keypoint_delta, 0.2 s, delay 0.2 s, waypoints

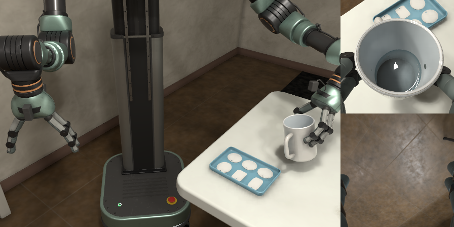R -300 476 608, 0 100 0, 99 0 11, 126, tips 0 -75 146, 12 74 147, -12 74 147. L 361 519 722, -57 76 -30, -25 19 95, 72, tips 0 46 145, 12 -43 147, -12 -43 146. Camera 632, 0 53 85, 100 0 0

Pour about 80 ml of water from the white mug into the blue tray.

R500500500501500499501500499 L450495445564531457546508489t500464491i500529495m500529495
